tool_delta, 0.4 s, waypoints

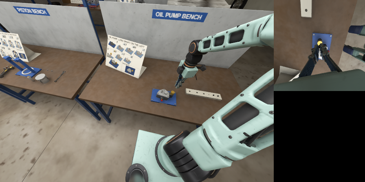R 294 511 413, 1 100 0, 12 0 -99, 8. Base. Camera 671, 0 82 58, 100 0 0

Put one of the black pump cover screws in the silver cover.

R410493504500499409492 B500500500
